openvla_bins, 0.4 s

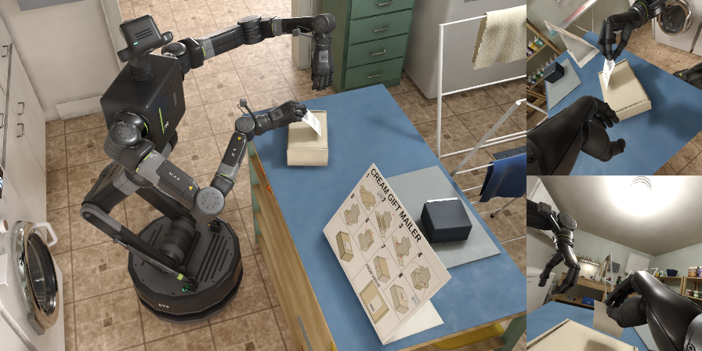R 133 -224 1881, 71 -1 70, 60 -52 -61, 0, tips 15 40 124, 24 52 125, 6 52 124, -10 43 56, -22 42 51. L 194 -352 2022, -11 54 84, -10 -84 53, 30, tips 15 -24 124, 21 -69 125, 4 -69 125, -12 -70 121, -27 -72 109. Base. Camera 1412, -4 -68 -73

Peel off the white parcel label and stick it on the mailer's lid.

128 128 127 128 128 128 0 128 128 128 128 128 128 128 128 128 128 128 128 128 128 128 128 128 127 128 128 128 80 128 128 128 128 128 128 128 128 128 128 128 128 128 128 128 128 128 128
